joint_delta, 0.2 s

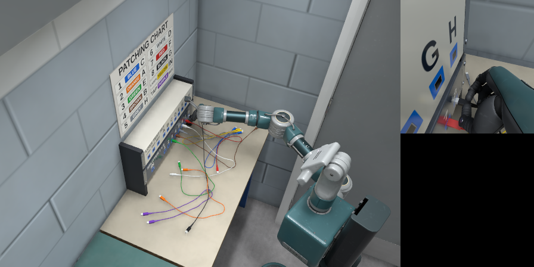R joints 94 21 -94 60 -131 80 -54, 788 -150 105, 49 17 -85, 31 -95 -1, 0, tips 17 36 106, 18 57 108, 6 45 63, -10 43 56, -22 42 51. Torso joints 540. Base. Camera -102 791 1345, 46 -52 -72, -72 -69 4

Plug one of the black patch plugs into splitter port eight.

R500482499472502501495500t504521486i505479485r500500500l500500500 B500500500
